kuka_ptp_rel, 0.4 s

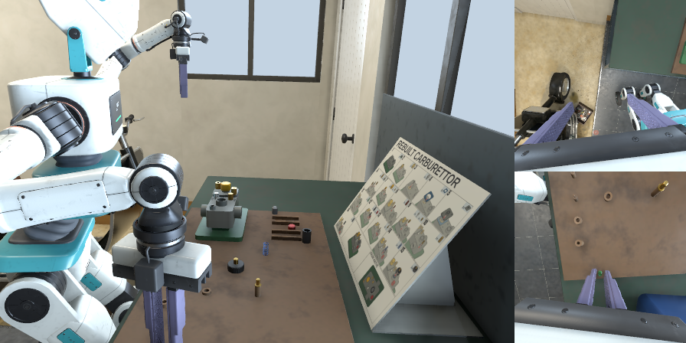R joints 120 110 -111 102 -98 99 -68, 270 -590 40, 0 0 -100, 89 -47 0, 19. L joints 169 66 -136 98 -59 115 -153, 336 414 317, 0 0 -100, 0 -100 0, 128. Torso joints 299. Base. Camera 293 -1062 455, 21 93 -29, 98 -22 2

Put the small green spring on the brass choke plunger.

R: PTP_REL {A1 -0.40, A2 -0.02, A3 -0.60, A4 0.01, A5 -0.06, A6 -0.94, A7 -0.12}
